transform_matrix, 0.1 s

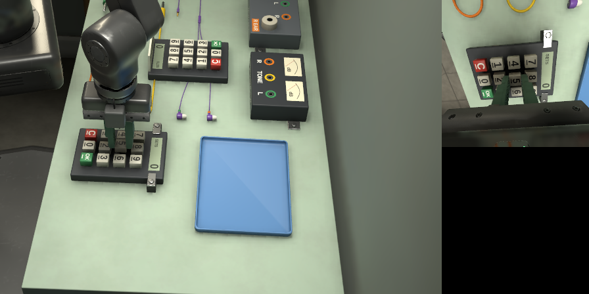R 251 -323 51, 0 0 -100, 96 -27 0, 20. Camera 167 -1155 954, 21 64 -74, 97 -26 5
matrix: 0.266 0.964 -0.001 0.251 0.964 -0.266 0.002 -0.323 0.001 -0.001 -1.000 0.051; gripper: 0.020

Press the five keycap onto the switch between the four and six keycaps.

matrix: 0.266 0.964 -0.001 0.251 0.964 -0.266 0.002 -0.323 0.001 -0.001 -1.000 0.048; gripper: 0.000
